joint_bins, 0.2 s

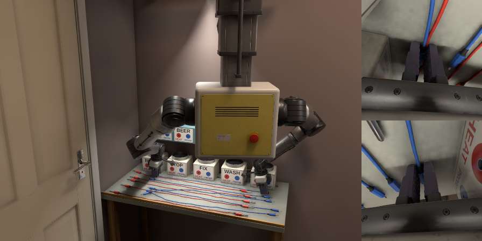R joints 70 34 -126 102 -124 63 15, 379 -218 17, -1 -21 -98, 95 -31 6, 11. L joints 40 36 -53 58 48 -70 91, 573 402 15, 8 11 -99, -96 27 -5, 11. Torso joints 537. Base. Camera -1231 137 838, 96 6 -26, 6 -100 -1

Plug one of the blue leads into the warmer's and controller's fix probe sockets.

128 128 128 128 128 128 128 0 128 128 128 128 128 128 128 0 128 128 128 128
